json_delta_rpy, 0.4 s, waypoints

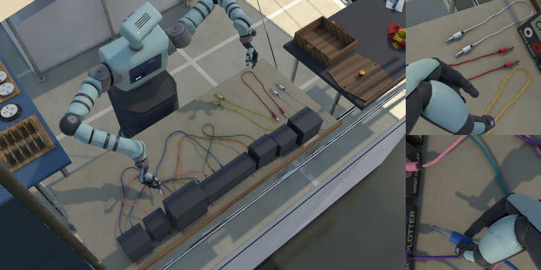R 625 -280 55, 79 42 -46, -11 -63 -77, 3, tips 14 27 104, 13 48 105, 5 38 53. L 438 419 220, 56 -66 -50, -18 -68 71, 18, tips 13 -18 104, 13 -61 105, 5 -36 63. Base. Camera 1371 -521 1628, -45 30 -84, 60 80 -3

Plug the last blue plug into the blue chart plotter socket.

{"right": {"position": {"x": 51.2, "y": -15.2, "z": -13.2}, "rotation": {"roll": 0.1, "pitch": -0.3, "yaw": 9.8}, "grip": 0.00, "thumb": {"thumb_x": 0.9, "thumb_y": 9.0, "thumb_z": -2.8}, "index": {"index_x": 1.0, "index_y": -8.3, "index_z": -3.0}, "middle": {"middle_x": 0.0, "middle_y": 0.5, "middle_z": -0.4}}, "left": {"position": {"x": 0.5, "y": -0.1, "z": -0.2}, "thumb": {"thumb_x": 0.0, "thumb_y": -0.1, "thumb_z": 0.0}, "index": {"index_x": -0.1, "index_y": 0.3, "index_z": 0.0}, "middle": {"middle_x": 0.0, "middle_y": -0.2, "middle_z": 0.3}}, "base": {"forward": -0.2, "left": 0.1, "turn_left": 0.0}}
